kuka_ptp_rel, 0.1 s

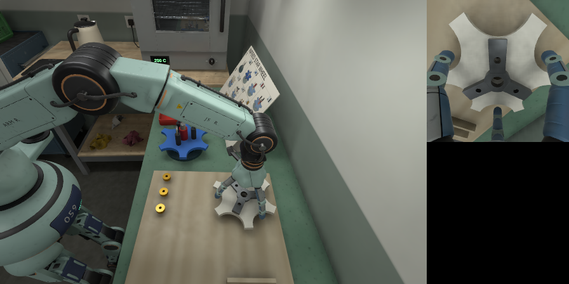R joints -2 54 60 0 62 -2, 650 20 53, -1 0 -100, 100 7 -1, 142, tips 0 -82 147, 71 41 147, -72 41 147. Torso joints 315. Base. Camera 539 -347 631, 2 72 -70, 100 0 3

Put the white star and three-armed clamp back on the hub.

PTP_REL {A1 0.02, A2 0.40, A3 0.17, A4 0.00, A5 -0.57, A6 -0.02}
